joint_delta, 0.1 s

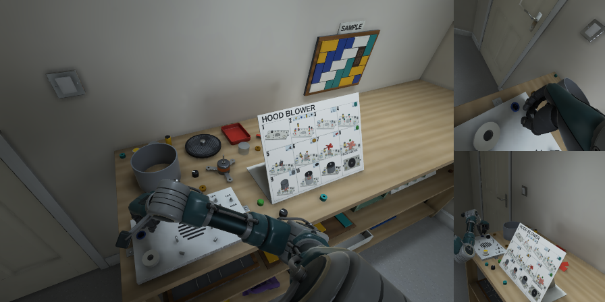R joints 16 36 -23 123 23 -81 30, 500 -151 942, 7 1 -100, 99 13 7, 11, tips 16 33 125, 23 59 125, 6 59 125, -10 40 66, -21 39 60. Torso joints 762. Base. Head -46 40. Camera 112 -64 1493, 53 -55 -64, -72 -69 0

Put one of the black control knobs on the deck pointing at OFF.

R430583578549581535478522t499489499i500512500m500512500r500500500l500500500 B500500500
